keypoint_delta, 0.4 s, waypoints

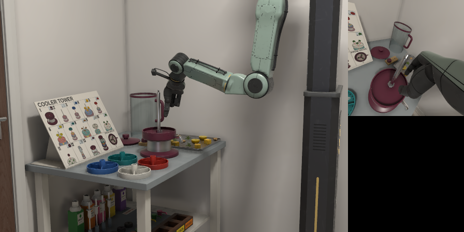R -36 355 2123, -20 98 1, 8 1 100, 23, tips 19 27 148, 20 86 150, 8 52 89, -13 48 80. Camera 548, 0 17 98, 100 1 0

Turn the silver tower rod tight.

R493584510464484478442483486t500501500i500499500m500500500r500500500
